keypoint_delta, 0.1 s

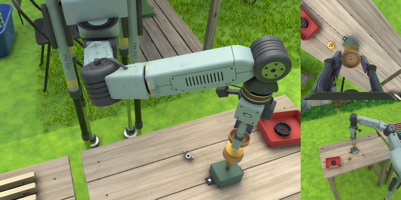R 231 591 440, 0 100 0, -49 0 -87, 51. Base. Camera 808, 0 72 69, 100 0 0

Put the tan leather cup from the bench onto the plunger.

R500510500498500496502500504 B500500500
